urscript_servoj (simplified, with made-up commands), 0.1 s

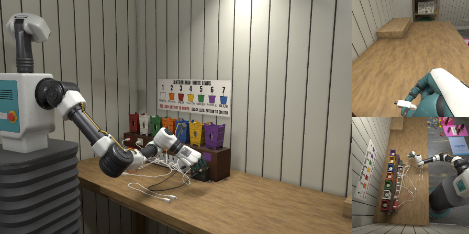R joints -6 47 99 -6 -82 138, 408 -604 108, 59 -26 -76, -40 -92 1, 1, tips 16 35 124, 16 58 125, 7 45 63, -10 42 56, -22 41 51. Torso joints 415. Base. Camera -845 -1107 530, 88 45 -14, 46 -89 0
servoj([-0.1034, 0.8222, 1.7291, -0.0991, -1.4311, 2.4119])
rq_move(252)
set_thumb([0.016, 0.035, 0.124])
set_index([0.016, 0.058, 0.125])
set_middle([0.007, 0.045, 0.063])
set_ring([-0.010, 0.042, 0.056])
set_little([-0.022, 0.041, 0.051])
set_torso([0.415])
set_base([0.000, 0.000, 0.0000])

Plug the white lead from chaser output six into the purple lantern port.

servoj([0.0458, 0.7165, 1.7180, -0.1547, -1.4485, 2.2352])
rq_move(254)
set_thumb([0.017, 0.043, 0.121])
set_index([0.017, 0.049, 0.122])
set_ring([-0.010, 0.043, 0.056])
set_little([-0.021, 0.041, 0.052])
set_base([0.000, 0.000, 0.0003])
